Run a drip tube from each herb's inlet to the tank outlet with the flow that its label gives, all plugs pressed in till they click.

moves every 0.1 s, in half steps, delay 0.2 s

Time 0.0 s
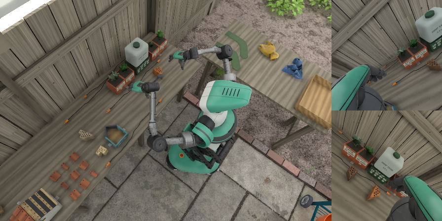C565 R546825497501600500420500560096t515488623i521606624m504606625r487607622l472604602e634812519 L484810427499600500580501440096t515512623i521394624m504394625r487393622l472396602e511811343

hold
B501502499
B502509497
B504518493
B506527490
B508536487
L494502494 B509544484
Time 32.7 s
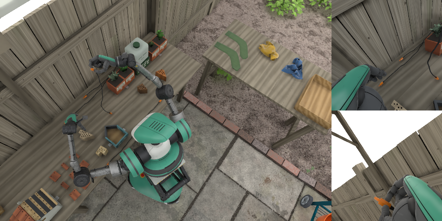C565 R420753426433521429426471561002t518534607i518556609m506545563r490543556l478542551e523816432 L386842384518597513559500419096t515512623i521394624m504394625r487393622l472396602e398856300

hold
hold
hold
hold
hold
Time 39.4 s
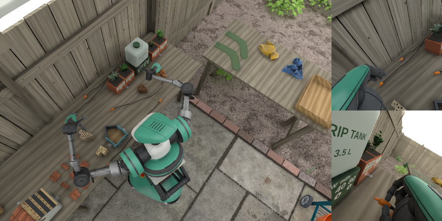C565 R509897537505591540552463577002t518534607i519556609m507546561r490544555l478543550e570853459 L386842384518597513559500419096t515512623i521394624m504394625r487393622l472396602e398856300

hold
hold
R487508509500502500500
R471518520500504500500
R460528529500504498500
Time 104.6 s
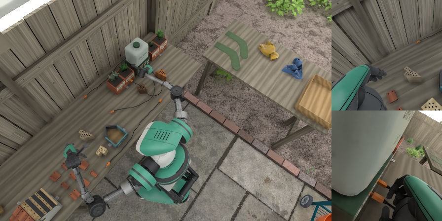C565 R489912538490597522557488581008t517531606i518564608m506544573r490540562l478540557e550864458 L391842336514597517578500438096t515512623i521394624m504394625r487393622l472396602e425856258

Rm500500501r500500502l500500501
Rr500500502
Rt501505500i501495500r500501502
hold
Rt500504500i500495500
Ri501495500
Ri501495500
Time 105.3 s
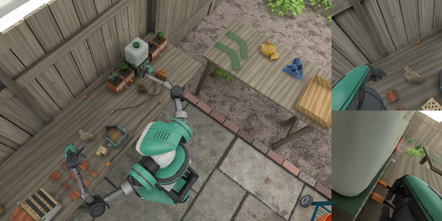C565 R489912538490597522557488581002t518535606i518560608m506544574r490540566l478539559e550864458 L391842336514597517578500438096t515512623i521394624m504394625r487393622l472396602e425856258

Rt500501500i501495500
Rt500502500i500495499
Rt500503500i499500499
Rt500502499i500496498
Rt501508496i502491495m500500497r500500497l501500498
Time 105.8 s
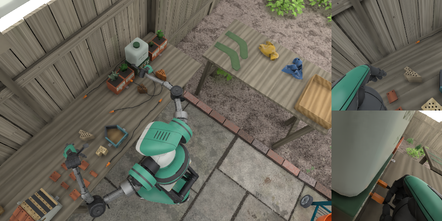C565 R489912538490597522557488581000t517536606i519554608m506544574r490540566l478539559e550864458 L391842336514597517578500438096t515512623i521394624m504394625r487393622l472396602e425856259

Rt502512493i503486492
Rt502513492i503486491m500500497r500500497l501500497
R500498500t502513492m500500497r500500497
Rm500500497r500500497l501500498
Rm500500497r500500497l500500498
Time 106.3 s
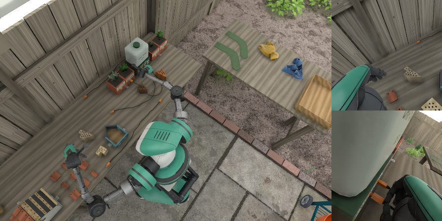C565 R489912538490597522557488581000t517537606i519552607m507544571r490540563l479540556e550864458 L391842336514597517578500438096t515512623i521394624m504394625r487393622l472396602e425856259

Rm500500497r500500497l500500498
Rm500500497l500500498
R498498500m500500497r500501497l500501498
R494498502
R486496505m500500497l500501498
R474498504
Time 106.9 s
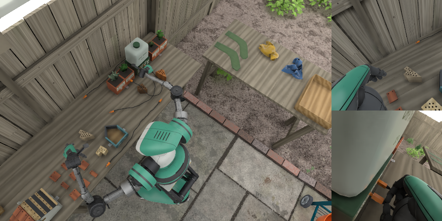C565 R489912538490597522557488581000t517537606i519552607m507544566r490540558l479540553e549864458 L391842336514597517578500438096t515512623i521394624m504394625r487393622l472396602e425856259

R464498503m500501498r500501499l500501499
R460500503
R462500503
Rt504513493i503486491r499501499
hold
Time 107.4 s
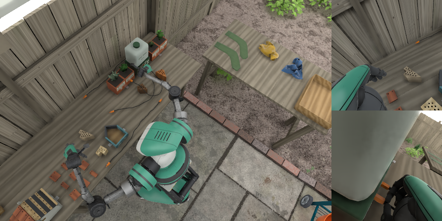C565 R487912540491597522558487580000t515538605i519554608m507545563r490542557l478542551e544864457 L392842336514597517578500437096t515512623i521394624m504394625r487393622l472396602e425856259

hold
hold
R479500493t504510494i503488492m500500501r500501500
R489500487t503501500i501498497m500499505r501499502l501498502
R491500487t502490501i499510499m500498508r500499505l501498506
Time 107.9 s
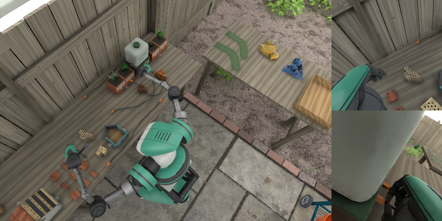C565 R487911539490597522558487580000t515539605i519555609m507545563r490542556l478542551e545864457 L392842336514597518578500438096t515512623i521394624m504394625r487393622l472396602e425856259

R491496485t501487500i499513499m500500506r500498509l501498507
R486482473500494500500t500485502i499513499m499500506
R485466463498488500500i499508499m499500505l500500503
R478454443498482500500t500496501r500500502
R471448426498478502500i500499500m500500502l500500501
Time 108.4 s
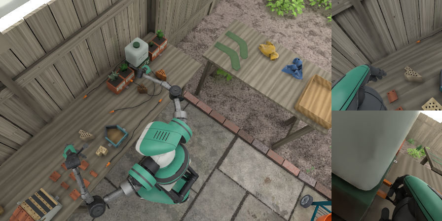C565 R483908534488597521554488584017t517525606i517571607m506543573r490540565l479539559e549863458 L391842336514597517578500438096t515512623i521394624m504394625r487393622l472396602e425856258

R462454415496476502500
R456464411496474502500i500497500e512482501
R451478409496474500500
R450486411496476500500
R448492412496476500500
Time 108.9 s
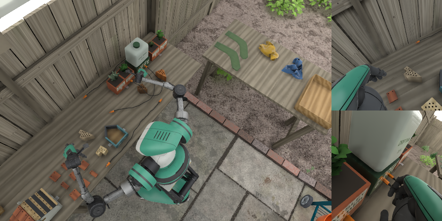C565 R473898512483597516535491593017t517524606i517570607m506543574r490540566l478539560e555859458 L391842336514597517578500438096t515512623i521394624m504394625r487393622l472396602e425856259

R445496410496476502500
R443498410496476502500
R444498412496476500500
R446500412496476500500
R445500410496478500500
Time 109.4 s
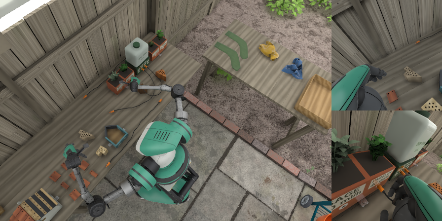C565 R458897489479597509514493599017t517524606i517570607m506543574r490540566l478539560e549859458 L391842336514597517578500438096t515512623i521394624m504394625r487393622l472396602e425856259

R445504410496478500500
R446508412496476500500e457494491
R446516414496474500500
R446522416496474502500
R448536417496476502500
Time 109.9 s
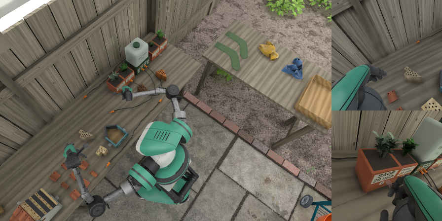C565 R444899468478598503495496600017t517524606i517570607m506543574r490540566l478539560e541858456 L391842336514597517578500438096t515512623i521394624m504394625r487393622l472396602e425856259

R452544421496476500500
R459546435496478500500
R468546448496482500500
R477538464498488500500
R486528475498492500500
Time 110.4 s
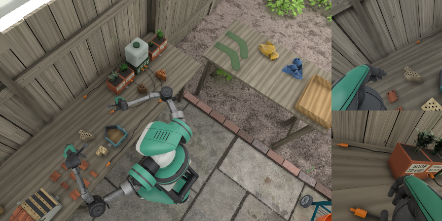C565 R430910447478597494472500596017t517524606i517570607m506543574r490540566l478539560e529862453 L391842336514597517578500438096t515512623i521394624m504394625r487393622l472396602e425856259

R493512488
R500504496500498500500
hold
hold
hold
hold
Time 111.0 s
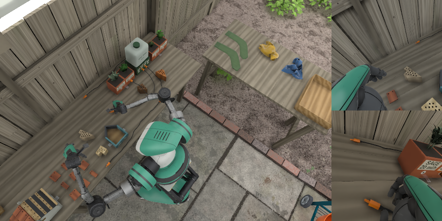C565 R428914443479597493468500595017t517524606i517570607m506543574r490540566l478539560e527864452 L391842336514597517578500438096t515512623i521394624m504394625r487393622l472396602e425856259

hold
R500498502
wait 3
R489512491500496502500
R479526481500494502500
R481532483500494500500
R489526491
R496518496
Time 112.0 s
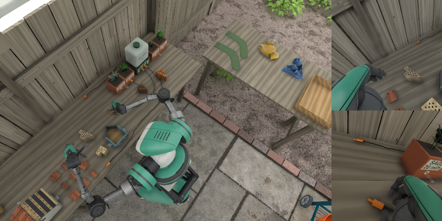C565 R425918441479597492466500594017t517524606i517570607m506543574r490540566l478539560e524866451 L391842336514597517578500438096t515512623i521394624m504394625r487393622l472396602e425856259

R500510498
hold
hold
hold
Rt500503500i500496500
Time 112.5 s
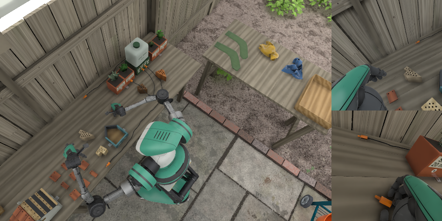C565 R424921441479597492465500594017t517525606i517570607m506543574r490540566l478539560e523867450 L391842336514597517578500438096t515512623i521394624m504394625r487393622l472396602e425856259

R500498500
Rt500503500i500496500
Rt500503500i500495500
hold
Rt500503500i500495500
Ri500495500
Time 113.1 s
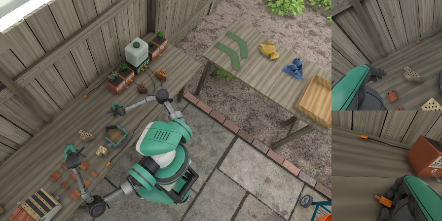C565 R424921441479597492465500594010t517529606i518564608m506543574r490540566l478539560e523867450 L391842336514597517578500438096t515512623i521394624m504394625r487393622l472396602e425856259

Rt500503500
Rt500503500i500495500
Rt500503500i500495500
Rt501503498i501495497
R500498500t502515492i503486490m500500497r500500497l500500498
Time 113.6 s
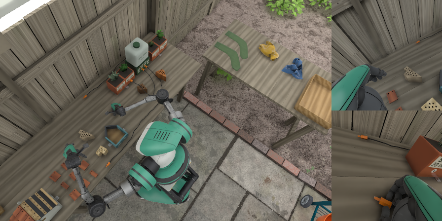C565 R424921441479597492465500594004t517532606i518559609m506543574r490540566l478539560e523867450 L391842336514597517578500438096t515512623i521394624m504394625r487393622l472396602e425856259

R500494500t504525484i506478482l501500497
R502488502t504527481i506477481m500500497r500500497
R508474503t504528481i505476482m500500497r500500497l501501497
R517460507t504527482m500500497r500500497
R523452508m500500497l500500498
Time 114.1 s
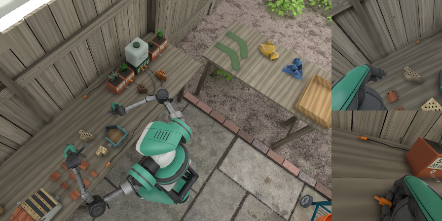C565 R425918441479597492465500594000t518535605i519557606m506543571r490540563l479539556e524866451 L391842336514597517578500438096t515512623i521394624m504394625r487393622l472396602e425856259

R523454508i506474480m500500497r500500497l500500498
R514472505
R506490504t503526481m500500497r500501497l500501498
hold
Ri506474478m500500497r500501498l500501498
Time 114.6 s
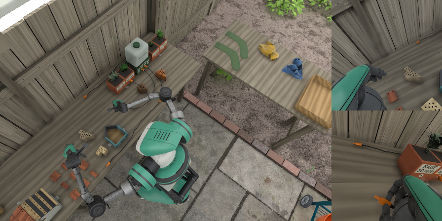C565 R429910443479597492465500594000t519536606i519557608m506543566r490540559l479540553e528863453 L391842336514597517578500438096t515512623i521394624m504394625r487393622l472396602e425856259

hold
hold
Rm500501499r500501499l500501499
hold
R500498500500502500500
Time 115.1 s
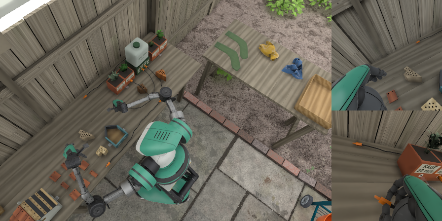C565 R429910443479597492465500594000t518536606i519558608m506544563r490542556l478542551e528863453 L391842336514597517578500438096t515512623i521394624m504394625r487393622l472396602e425856259

R507488508498508498500m500501500r499501499
R515476515494516498500
R524464524492526497500
R530458530490532497500
R533456536488534497500
R535462538488536497500
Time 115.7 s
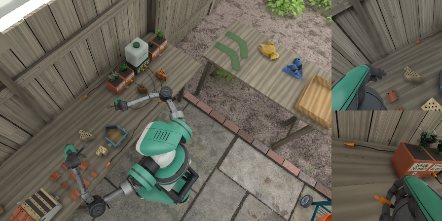C565 R433904446479597491479505598000t518536606i519558608m506545563r490543556l478542551e530860453 L391842336514597517578500438096t515512623i521394624m504394625r487393622l472396602e425856259

R537470539488536497500
R537474541488534499500
R539482545488534501500
R541490545488536501500
R543498547486536501500
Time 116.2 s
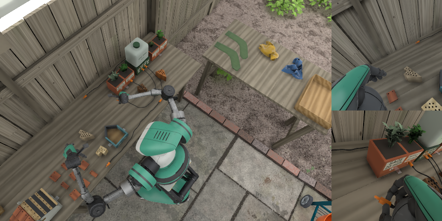C565 R442896456476596487511516598001t518536606i519558608m506545563r490543556l478542551e535858455 L391842336514597517578500438096t515512623i521394624m504394625r487393622l472396602e425856259

R543504547488534503500
R543510545488534503500
R541516541488534503500t503525481i507473476
R533522536490532503500
R526524528492526505500
